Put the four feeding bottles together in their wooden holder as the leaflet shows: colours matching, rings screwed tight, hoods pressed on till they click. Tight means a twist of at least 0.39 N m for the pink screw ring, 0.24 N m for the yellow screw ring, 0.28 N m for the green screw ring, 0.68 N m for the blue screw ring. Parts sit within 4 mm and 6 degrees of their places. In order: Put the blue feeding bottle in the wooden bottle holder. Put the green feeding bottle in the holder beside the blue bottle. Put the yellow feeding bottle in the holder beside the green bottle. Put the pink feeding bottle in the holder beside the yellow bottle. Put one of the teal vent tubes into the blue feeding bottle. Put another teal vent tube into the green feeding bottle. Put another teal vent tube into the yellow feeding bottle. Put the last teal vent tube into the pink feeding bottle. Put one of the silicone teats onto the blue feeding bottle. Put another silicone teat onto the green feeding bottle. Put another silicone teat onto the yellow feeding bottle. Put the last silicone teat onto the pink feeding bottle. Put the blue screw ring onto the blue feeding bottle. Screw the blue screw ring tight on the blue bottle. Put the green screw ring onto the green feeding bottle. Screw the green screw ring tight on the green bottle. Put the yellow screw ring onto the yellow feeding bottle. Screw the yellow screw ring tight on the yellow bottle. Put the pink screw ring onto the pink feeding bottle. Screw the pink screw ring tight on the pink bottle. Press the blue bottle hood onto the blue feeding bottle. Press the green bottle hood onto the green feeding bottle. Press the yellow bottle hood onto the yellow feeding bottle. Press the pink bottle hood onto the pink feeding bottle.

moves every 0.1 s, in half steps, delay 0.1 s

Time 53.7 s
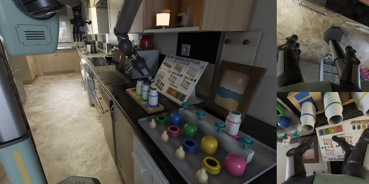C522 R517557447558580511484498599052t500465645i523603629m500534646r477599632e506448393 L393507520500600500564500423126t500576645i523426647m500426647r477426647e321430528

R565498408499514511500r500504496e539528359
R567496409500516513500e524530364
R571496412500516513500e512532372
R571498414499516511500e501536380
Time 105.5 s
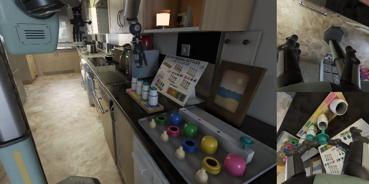C522 R498548481513599496525500597018t500480629i523578645m500516630r477586642e495448415 L393507520500600500564500423126t500576645i523426647m500426647r477426647e321429529

hold
hold
hold
hold
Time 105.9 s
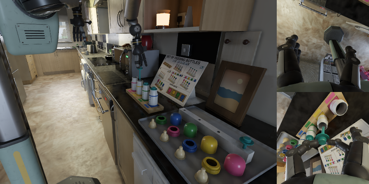C522 R498548481513599497525500597018t500480629i523578645m500516630r477586642e495448415 L393507520499600500564501423126t500576645i523426647m500426647r477426647e321429529

hold
hold
R502500493
R504500492
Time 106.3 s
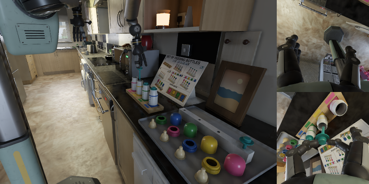C522 R498548481513599497525500597018t500480629i523578645m500516630r477586642e495448415 L393507520499600500564500423126t500576645i523426647m500426647r477426647e321429529

hold
hold
R499502496
R501520497497500499500
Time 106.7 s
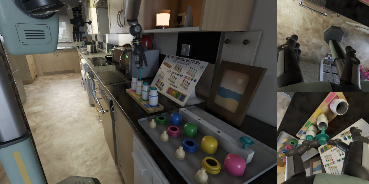C522 R499549481513599497525500597018t500480629i523578645m500516630r477586642e496448415 L393507520499600500564501423126t500576645i523426647m500426647r477426647e321429529

R501542497494500500500
R502560499492500501500
R502566499493500498500
R499554498e484534528
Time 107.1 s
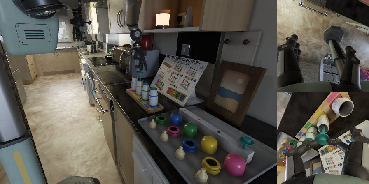C522 R499559481513599492525505597018t500480629i523578645m500516630r477586642e493457421 L393507520499600500564501423126t500576645i523426647m500426647r477426647e321429529

R498538494
R498516494500500500500
hold
hold
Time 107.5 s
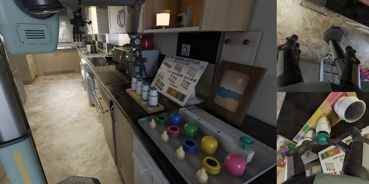C522 R499566481514599491525506597018t500480629i523578645m500516630r477586642e492459423 L393507520499600500564501423126t500576645i523426647m500426647r477426647e321429529

hold
hold
hold
hold
hold
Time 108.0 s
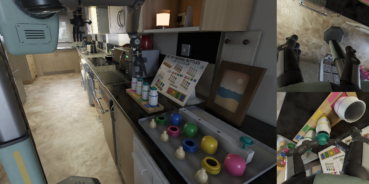C522 R499566481514599491525506597018t500480629i523578645m500516630r477586642e492459423 L393507520499600500564500423126t500576645i523426647m500426647r477426647e321429529

R501498496
R501500496
R499502498
R497506499
R499508498
R499510496
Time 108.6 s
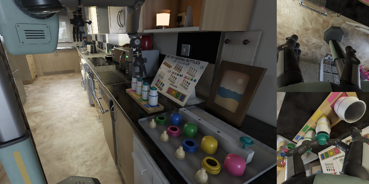C522 R499567482514599491525506597018t500480629i523578645m500516630r477586642e492460423 L393507520499600500564501423126t500576645i523426647m500426647r477426647e321429529

R499510496
R499510496
R501508496
R501506496
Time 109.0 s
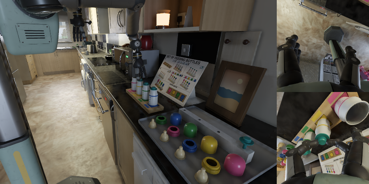C522 R499570482514599491525506597018t500480629i523578645m500516630r477586642e492462424 L393507520499600500564501423126t500576645i523426647m500426647r477426647e321429529

R499498496
hold
hold
hold
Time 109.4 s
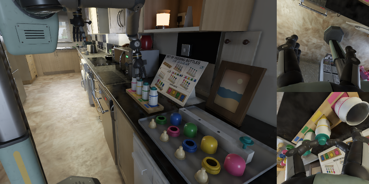C522 R499570482514599491525506597018t500480629i523578645m500516630r477586642e492462423 L393507520499600500564500423126t500576645i523426647m500426647r477426647e321429529

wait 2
R501498496t500503499m500496499r500501499
R501496496503502501500t500501500m500499500r500501500
Rt500499500m500501500
R499498498500500500500
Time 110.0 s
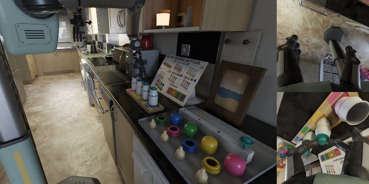C522 R499569481513599491526505597019t500480629i523578645m500516631r477585642e493462423 L393507520499600500564500423126t500576645i523426647m500426647r477426647e321429529

R499498498t500498499m500501499
R499496496
Rt500495500i500502499m500505499r500499501
Rt500495500i500512494m500506500r500508495
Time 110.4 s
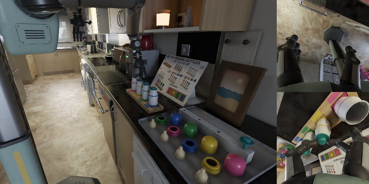C522 R499569482513599491525505597022t500478629i523578645m500518630r477587641e492461423 L393507520499600500564500423126t500576645i523426647m500426647r477426647e321429529

Rt500497500i500514492r500510493
Ri500514492r500507495
R499496496i500513491r500509492
R501484496i500510492r500508493
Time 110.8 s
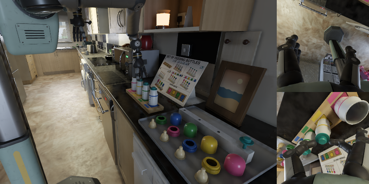C522 R499569481513599491525505597031t500474628i523593637m500523630r477595636e492461423 L393507520499600500564501423126t500576645i523426647m500426647r477426647e321429529

R505470490i500507494
R519472469i500504496
R537482444i500503498r500503498
R551488423r500503497
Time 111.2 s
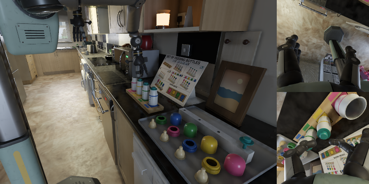C522 R502564477514599491525505597032t500474628i523601630m500523630r477599632e497457416 L393507520500600500564500423126t500576645i523426647m500426647r477426647e321429529

R559492414r500504497e541482430
R561496409e538484427
R559496410e534488424
R559498408500500500500e531492421
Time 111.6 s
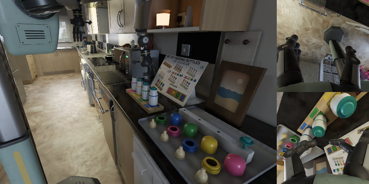C522 R515563459513599491525505597032t500474628i523603629m500523630r477602629e506454399 L393507520499600500564501423126t500576645i523426647m500426647r477426647e321429529

R559498410
R561500407502500499500e528512409
R561502409e522514411
R561502407e514512420
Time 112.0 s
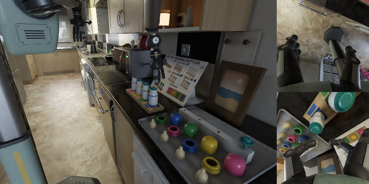C522 R528563439514599493525504597032t500474628i523603629m500523630r477601630e511454379 L393507520500600500564500423126t500576645i523426647m500426647r477426647e321429529

R561502407e510520415
R561502407502500499500
R561502409
R561502407
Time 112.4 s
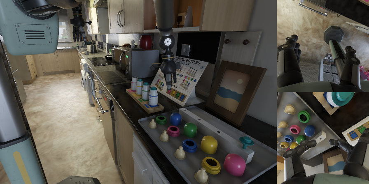C522 R541564420513599494525503597032t500474628i523603629m500523630r477601630e512458359 L393507520499600500564501423126t500576645i523426647m500426647r477426647e321429529

R559504410e495524432
R561504407502500499500e493520437
R559506410e491516446
R558504412e490524451
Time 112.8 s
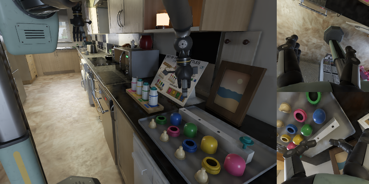C522 R555565400513599495525501597032t500474628i523603629m500523630r477601630e510462345 L393507520499600500564501423126t500576645i523426647m500426647r477426647e321429529

R557506408e490518463
R559506408
R560502412501500497500
R558506412
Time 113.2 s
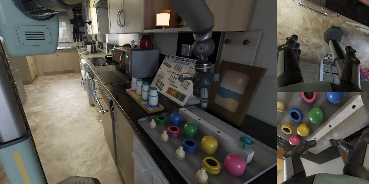C522 R568566380513599496525501597032t500474628i523603629m500523630r477601630e508465337 L393507520499600500564501423126t500576645i523426647m500426647r477426647e321430528

R555510411
R555510411500500500500
R557512417
R551514425e509536529
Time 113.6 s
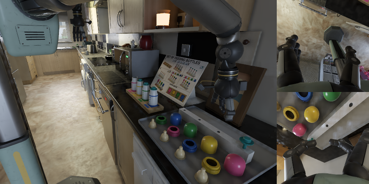C522 R581569361513599496525500597032t500474628i523603629m500523630r477601630e508469338 L393507520499600500564501423126t500576645i523426647m500426647r477426647e321430528

R544516433e508538533 Le504494505
R527516454499500498500
R516514472
R504508486
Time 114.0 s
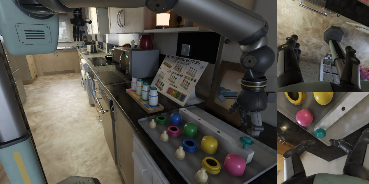C522 R590574349513599497525500597032t500474628i523603629m500523630r477601630e510476344 L393507520499600500564501423126t500576645i523426647m500426647r477426647e321429529

hold
R496496499
hold
hold
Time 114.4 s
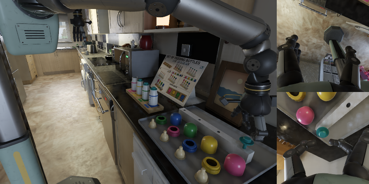C522 R590574348513599497525500597032t500474628i523603629m500523630r477601630e510476345 L393507520499600500564501423126t500576645i523426647m500426647r477426647e321429529

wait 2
R496498501
R493498504
R493496504
R494496502
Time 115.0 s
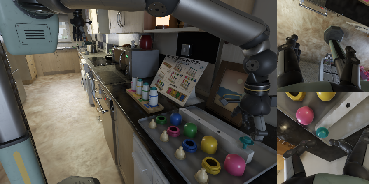C522 R590575348513599496525500597032t500474628i523603629m500523630r477601630e510476344 L393507520499600500564501423126t500576645i523426647m500426647r477426647e321429529

hold
hold
R493514498
R491530497
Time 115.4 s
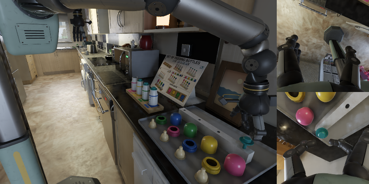C522 R590576348513599496525500597032t500474628i523603629m500523630r477601630e510476344 L393507520499600500564501423126t500576645i523426647m500426647r477426647e321429529

R493532498
R496522499
R496512499
hold
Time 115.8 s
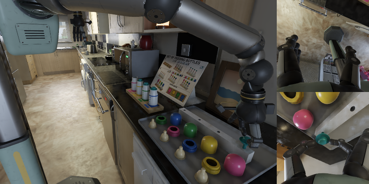C522 R589582348513599496525500597032t500474628i523603629m500523630r477601630e510480345 L393507520499600500564501423126t500576645i523426647m500426647r477426647e321429529

hold
hold
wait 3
R497496499499500498500t500504500m500497500
R498496501499502498500t500505500m500495500
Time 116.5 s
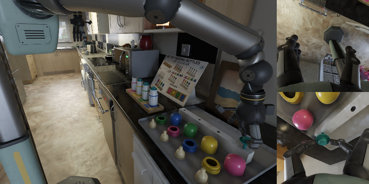C522 R589582348514599496525500597031t500475628i523603629m500523630r477601630e510480345 L393507520499600500564501423126t500576645i523426647m500426647r477426647e321429529

hold
R496498499500498500500t500504500m500495500
Rm500495500
Rt500503500
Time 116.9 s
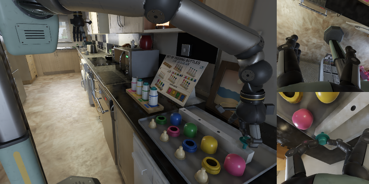C522 R589582348514599496525500597020t500479629i523603629m500517630r477601630e510480345 L393507520499600500564501423126t500576645i523426647m500426647r477426647e321429529

Rt500499500m500499500r500501499
Rt500501499i500498501m500497498r500499500
Rt500503498i500495504m500494496r500496503
Ri500494505m500493496r500494505
R498494501t500505498i500494505m500492497r500494504
